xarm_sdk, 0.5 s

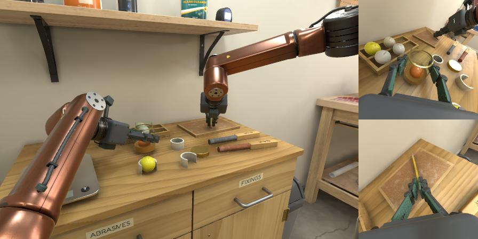R 822 -220 39, 58 -40 -71, -56 -83 0, 6. L 766 91 49, 43 -81 -41, -88 -47 0, 67. Camera 149 270 303, 86 -42 -29, -44 -90 0
right.set_servo_cartesian([821.9, -220.0, 39.1, -179.9, -44.9, -34.2])
right.set_gripper_position(35)
left.set_servo_cartesian([766.4, 91.5, 49.1, 179.9, -66.0, -61.8])
left.set_gripper_position(415)

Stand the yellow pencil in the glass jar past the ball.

right.set_servo_cartesian([812.7, -185.9, 86.5, -166.2, -36.1, -50.7])
right.set_gripper_position(0)
left.set_servo_cartesian([766.1, 91.5, 50.0, 180.0, -66.0, -61.8])
left.set_gripper_position(359)
